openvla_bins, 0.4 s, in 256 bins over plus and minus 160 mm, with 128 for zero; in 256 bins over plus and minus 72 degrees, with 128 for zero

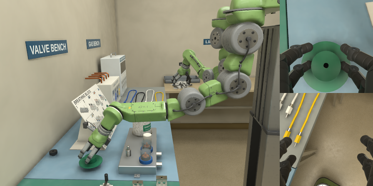R 321 -83 1696, -12 74 66, 95 -10 29, 119, tips 19 -68 146, 18 67 147, -18 67 147, -18 -67 146. L -232 277 960, -53 78 35, 25 -25 93, 47, tips 18 31 147, 18 -31 147, -18 -33 147, -18 33 147. Base. Camera 1407, -3 -97 -25

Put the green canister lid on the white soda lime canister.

128 128 128 128 128 128 240 128 128 128 128 128 128 128 128 128 128 128 128 144 99 139 128 132 129 95 128 128 128 128 128 128 128 129 127 128 127 127 128 128 128
